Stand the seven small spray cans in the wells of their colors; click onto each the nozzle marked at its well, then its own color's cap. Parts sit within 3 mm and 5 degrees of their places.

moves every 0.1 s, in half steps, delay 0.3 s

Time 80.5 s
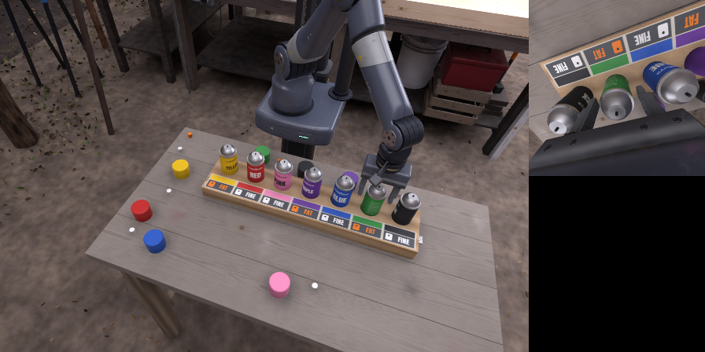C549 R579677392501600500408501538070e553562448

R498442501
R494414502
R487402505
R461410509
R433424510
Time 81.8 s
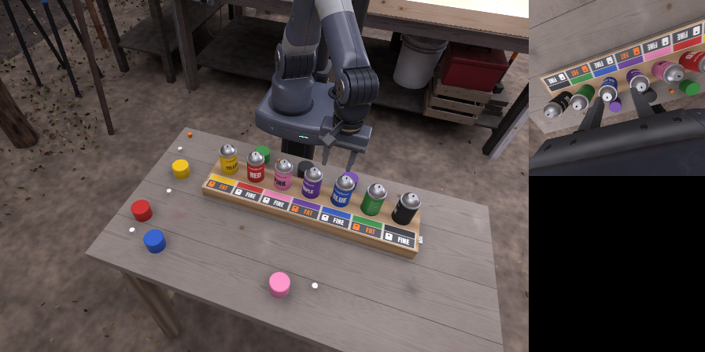C549 R546651397500600500408500538046e535549467

R396526514
R394526515
R394526515
R396526516
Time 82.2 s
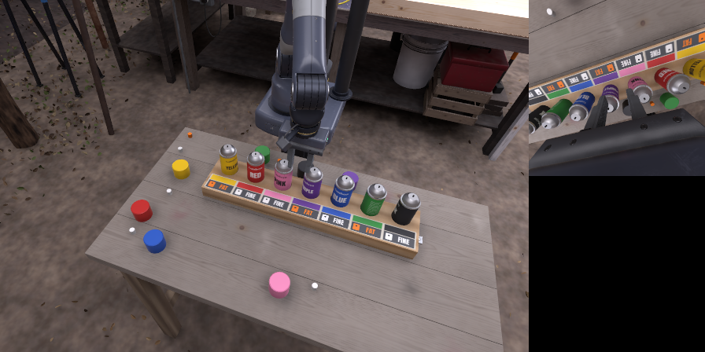C549 R523657401500600500408500538036e528548468

R395526516
R395526516
R396526516
R398526513
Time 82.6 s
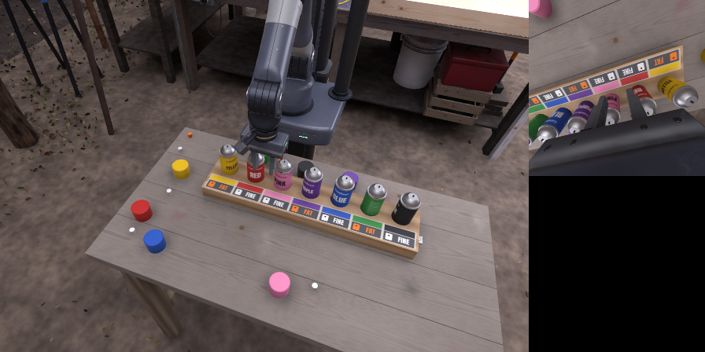C549 R500663404500600500408500538036e520550466

R396526516
R395526516
R398526515
R398526513
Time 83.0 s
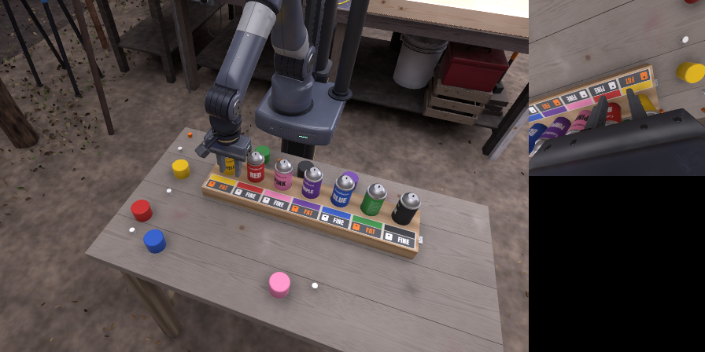C549 R477669408500600500408500538036e510553462

R396530516
R398534515
R406544514
R415554513
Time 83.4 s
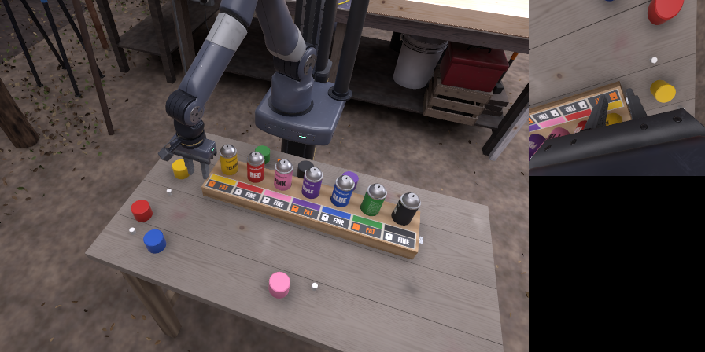C549 R454675411500600500408500538036e497559459

R435562511
R460560507
R482546503
R494530500
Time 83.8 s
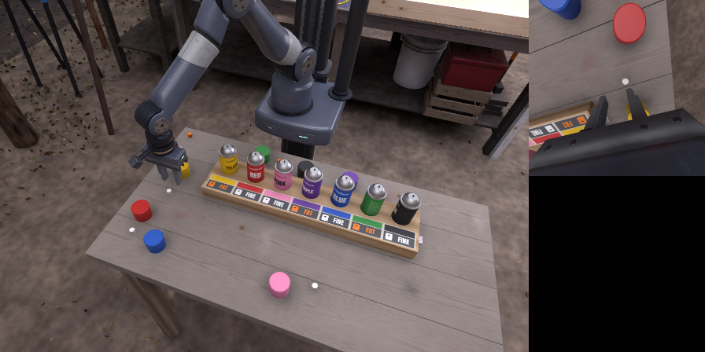C549 R434686414500600500408500538036e482569455

R500514500
hold
hold
R501498502
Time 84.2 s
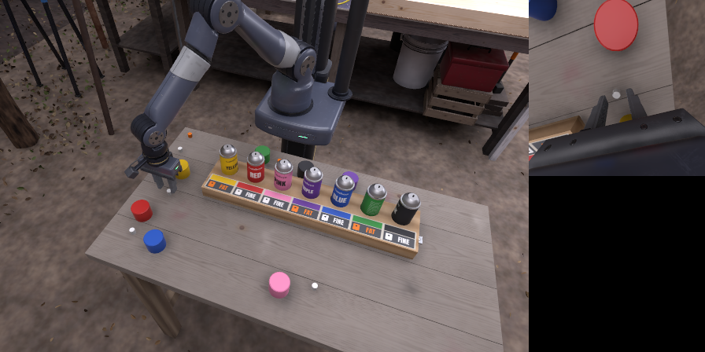C549 R430695414500600500408500538036e476576453

hold
hold
R503498501
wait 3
R501502502
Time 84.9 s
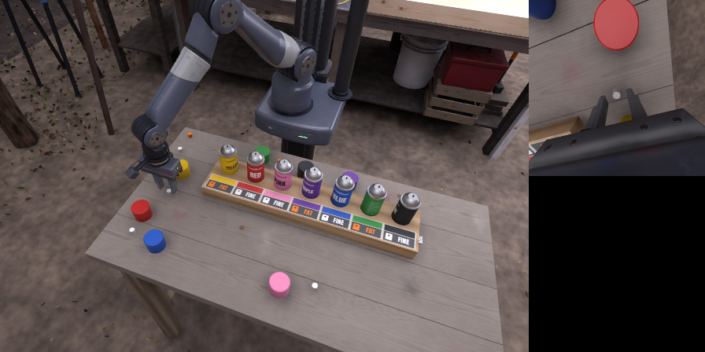C549 R431695415500600500408500538036e476577453

R501506502
R501508502
R500508500
R502510499
R503512501
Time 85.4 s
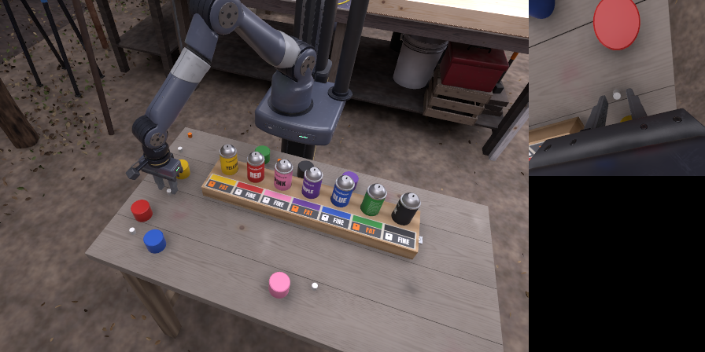C549 R431696415500600500408500538036e475577452

R501510504500500500471
R501508502
R501504502
hold
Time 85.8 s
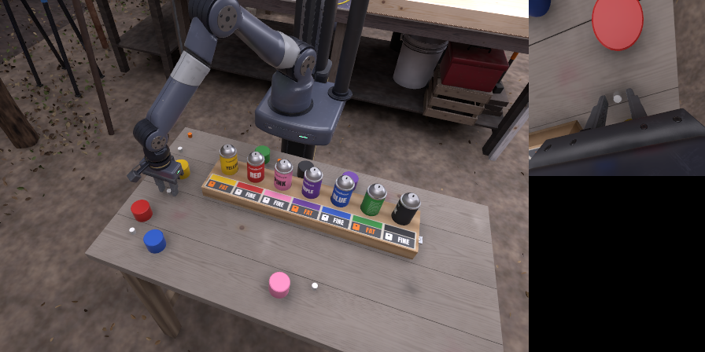C549 R431699414500600500408500538036e475578451

hold
hold
hold
hold
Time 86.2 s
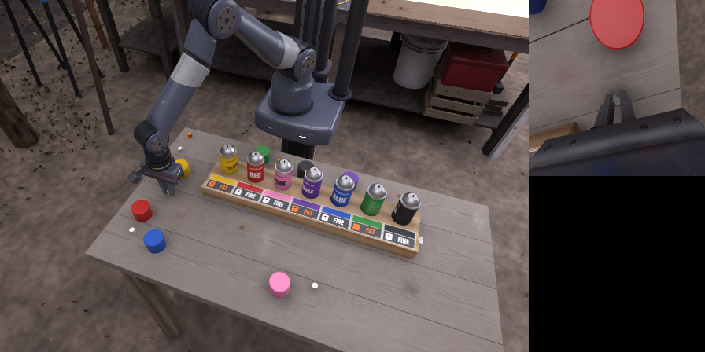C549 R431700415500600500408500538014e474579451

R503482501
R509460501
R526442500
R544430502
R564430504
R581434504
